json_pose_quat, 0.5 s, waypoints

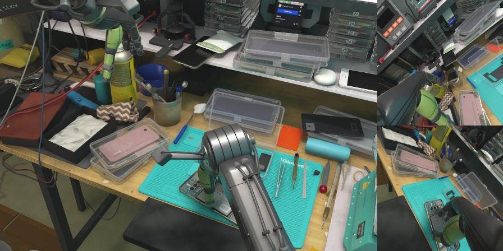R 452 -263 30, -7 -3 -100, 89 45 -8, 22, tips 15 20 124, 15 72 125, 6 43 74, -10 40 66, -22 39 60. L 540 -32 231, 0 0 -100, -100 0 0, 96, tips 15 12 123, 21 -106 124, 4 -106 125, -13 -107 122, -28 -104 102. Camera -55 -448 642, 71 32 -63, 41 -91 0
{"right": {"position": [0.452, -0.263, 0.030], "rotation": [0.021, -0.524, -0.851, 0.033], "gripper": 0.022, "thumb": [0.015, 0.020, 0.124], "index": [0.015, 0.072, 0.125], "middle": [0.006, 0.043, 0.074], "ring": [-0.010, 0.040, 0.066], "little": [-0.022, 0.039, 0.060]}, "left": {"position": [0.540, -0.032, 0.231], "rotation": [0.000, -0.707, 0.707, 0.001], "gripper": 0.096, "thumb": [0.015, 0.012, 0.123], "index": [0.021, -0.106, 0.124], "middle": [0.004, -0.106, 0.125], "ring": [-0.013, -0.107, 0.122], "little": [-0.028, -0.104, 0.102]}}

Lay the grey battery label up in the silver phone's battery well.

{"right": {"position": [0.470, -0.267, 0.030], "gripper": 0.023, "thumb": [0.014, 0.020, 0.124], "index": [0.015, 0.073, 0.126], "middle": [0.006, 0.044, 0.073], "little": [-0.021, 0.039, 0.060]}, "left": {"position": [0.541, -0.033, 0.231]}}
